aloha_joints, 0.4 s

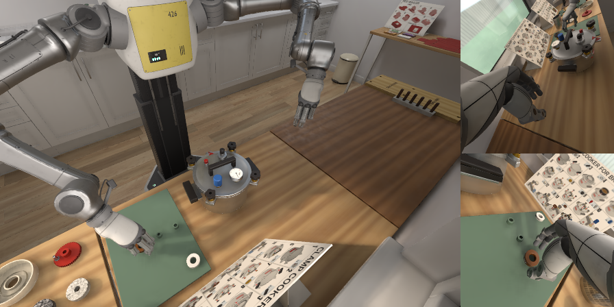R joints 44 77 -86 104 32 -16 50, 579 -391 35, 0 1 -100, 88 47 0, 53, tips 13 16 135, 26 85 135, 7 86 136, -11 43 71. L joints 71 80 -83 118 90 -35 -2, 603 270 232, 0 0 -100, -57 82 0, 32, tips 15 -27 135, 26 -74 136, 7 -75 136, -11 -43 71. Torso joints 802. Base. Camera 956 -342 703, -55 44 -71, 61 79 2
[1.247, 1.391, -1.441, 2.063, 1.565, -0.607, -0.038, 0.31, 0.015, -0.027, 0.135, 0.026, -0.074, 0.136, 0.007, -0.075, 0.136, -0.011, -0.043, 0.071, 0.761, 1.339, -1.505, 1.809, 0.560, -0.275, 0.869, 0.51, 0.013, 0.016, 0.135, 0.026, 0.085, 0.135, 0.007, 0.086, 0.136, -0.011, 0.043, 0.071, 0.802, 0.000, 0.000, 0.000]

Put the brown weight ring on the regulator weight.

[1.247, 1.390, -1.441, 2.063, 1.565, -0.607, -0.038, 0.30, 0.014, -0.027, 0.134, 0.026, -0.074, 0.136, 0.007, -0.075, 0.135, -0.011, -0.043, 0.071, 0.728, 1.314, -1.483, 1.782, 0.534, -0.271, 0.875, 0.31, 0.014, 0.026, 0.135, 0.026, 0.075, 0.135, 0.007, 0.073, 0.136, -0.011, 0.043, 0.071, 0.802, 0.000, 0.000, 0.000]
